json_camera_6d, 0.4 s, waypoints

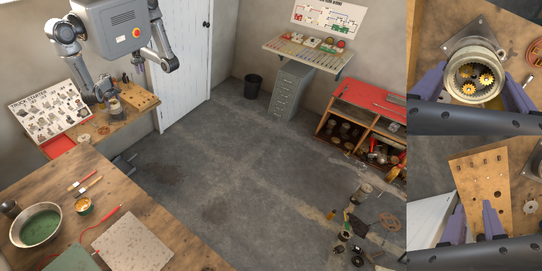R -468 -476 1838, -1 70 71, -69 51 -51, 28. L -655 -235 1812, -1 69 72, -50 62 -60, 84. Base. Camera 1266, 1 -70 -72
{"right": {"position": [-0.468, -0.476, 1.838], "rotation": [0.726, 0.498, -0.475, -0.688, 0.512, -0.515], "gripper": 0.028}, "left": {"position": [-0.655, -0.235, 1.812], "rotation": [0.864, 0.366, -0.345, -0.503, 0.620, -0.603], "gripper": 0.084}, "base": [0.000, 0.000, 0.000]}

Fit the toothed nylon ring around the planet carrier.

{"right": {"position": [-0.468, -0.476, 1.838], "rotation": [0.726, 0.498, -0.475, -0.688, 0.512, -0.515], "gripper": 0.028}, "left": {"position": [-0.656, -0.235, 1.812], "rotation": [0.865, 0.366, -0.344, -0.502, 0.619, -0.604], "gripper": 0.094}, "base": [0.000, 0.000, 0.000]}
